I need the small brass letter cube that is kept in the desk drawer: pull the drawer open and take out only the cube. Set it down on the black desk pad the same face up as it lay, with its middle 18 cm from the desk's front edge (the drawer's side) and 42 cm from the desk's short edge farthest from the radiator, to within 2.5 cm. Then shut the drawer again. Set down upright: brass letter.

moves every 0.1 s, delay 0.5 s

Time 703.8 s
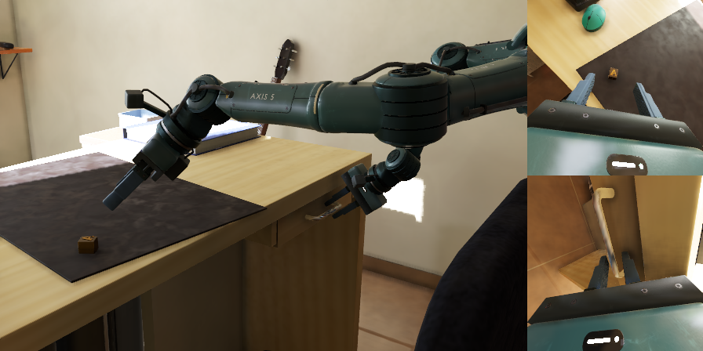C517 R544625571433564537447424537026e617538593 L445576457429571501501500600069e547532416

R530468490
R529467492500501500507e505475508
R523471495
R518478497
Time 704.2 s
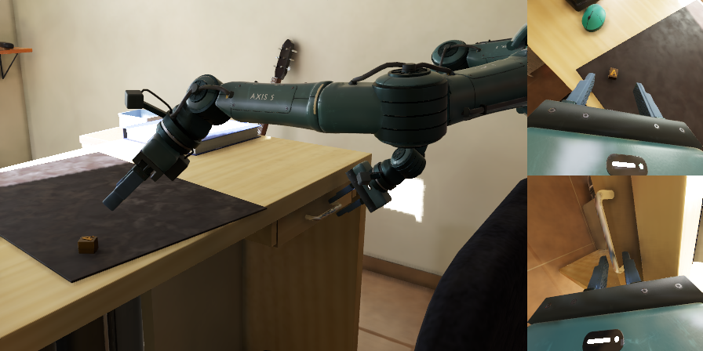C517 R547622570432563537448423537026e618536594 L445576457429571501501500600069e547532416

R509489498
hold
R500500500
hold
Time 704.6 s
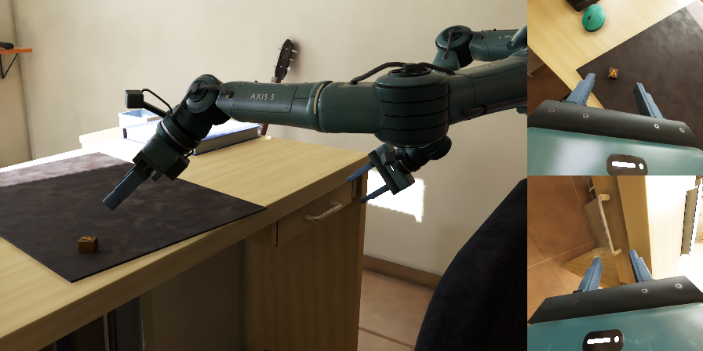C517 R559609566432563537448423537050e621527599 L445576457429571501501500600069e547532416

hold
hold
hold
hold
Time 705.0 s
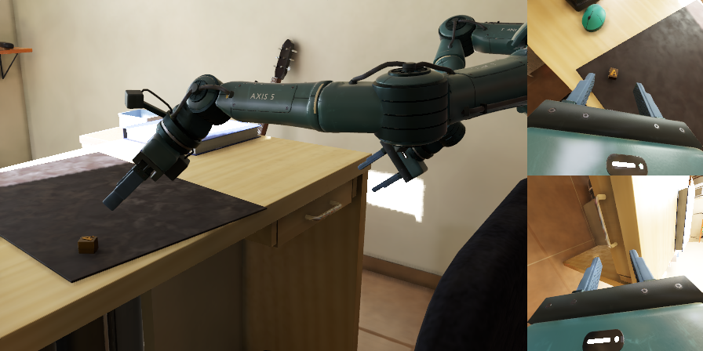C517 R564603565432563537449423537050e622522601 L445576457429571501501500600069e547532416

hold
hold
hold
hold
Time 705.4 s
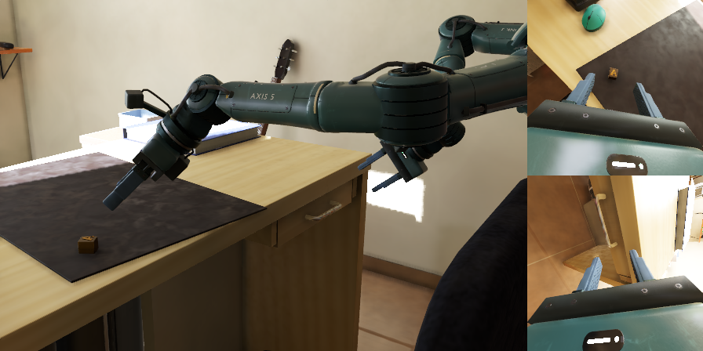C517 R564603565432563537449423537050e622522601 L445576457429571501501500600069e547532416

hold
hold
hold
hold
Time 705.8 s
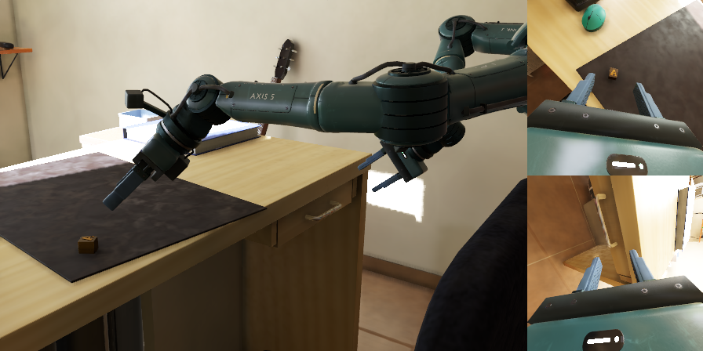C517 R564603565432563537449423537050e622522601 L445576457429571501501500600069e547532416

done
